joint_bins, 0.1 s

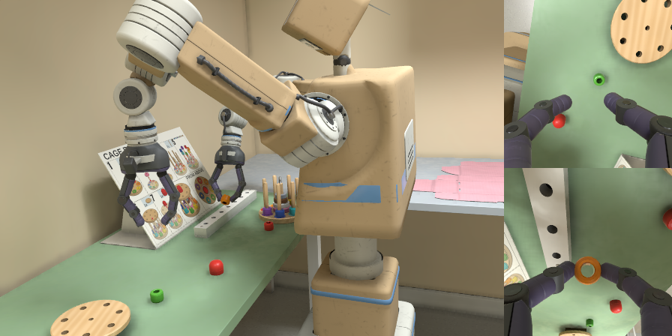R joints 96 30 -90 102 -70 10 -16, 395 -108 98, 0 37 -93, -100 -2 0, 22, tips 0 -20 145, 0 19 146. L joints 149 44 -134 122 -71 33 -2, 328 334 201, -1 0 -100, 94 35 0, 32, tips 0 25 146, 0 -24 146. Torso joints 447. Base. Camera -196 1015 495, 40 -89 -24, -92 -39 -7

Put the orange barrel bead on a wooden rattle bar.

134 131 126 130 125 136 144 15 128 128 128 128 128 128 127 128 128 128 128 127 128 65 128 128 128 128 128 128 129 128 128 128
